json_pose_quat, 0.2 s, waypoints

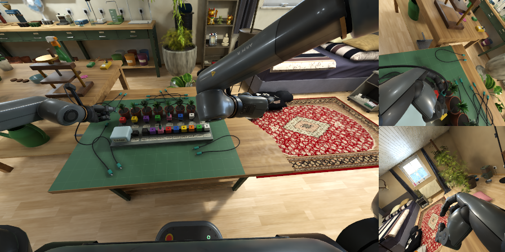R 502 -244 264, 83 -43 -35, -47 -88 -1, 5, tips 17 31 107, 25 62 109, 6 44 75, -13 40 66. L 612 350 127, 64 -65 -41, -32 -71 62, 0, tips 17 -36 108, 25 -58 109, 6 -45 63, -14 -43 56. Base. Head -1 47. Camera 129 -2 527, 68 -2 -74, -3 -100 0
{"right": {"position": [0.502, -0.244, 0.264], "rotation": [0.132, 0.797, -0.201, 0.554], "gripper": 0.005, "thumb": [0.017, 0.031, 0.107], "index": [0.025, 0.062, 0.109], "middle": [0.006, 0.044, 0.075], "ring": [-0.013, 0.040, 0.066]}, "left": {"position": [0.612, 0.350, 0.127], "rotation": [0.378, 0.840, -0.015, 0.389], "gripper": 0.000, "thumb": [0.017, -0.036, 0.108], "index": [0.025, -0.058, 0.109], "middle": [0.006, -0.045, 0.063], "ring": [-0.014, -0.043, 0.056]}, "base": [0.000, 0.000, 0.000], "head": [-0.026, 0.828]}

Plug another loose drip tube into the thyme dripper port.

{"right": {"position": [0.501, -0.244, 0.264], "rotation": [0.131, 0.797, -0.201, 0.554], "gripper": 0.006, "ring": [-0.013, 0.041, 0.066]}, "left": {"position": [0.613, 0.353, 0.113], "rotation": [0.295, 0.842, -0.133, 0.432], "thumb": [0.020, -0.048, 0.101], "index": [0.024, -0.046, 0.101], "ring": [-0.013, -0.042, 0.057]}}
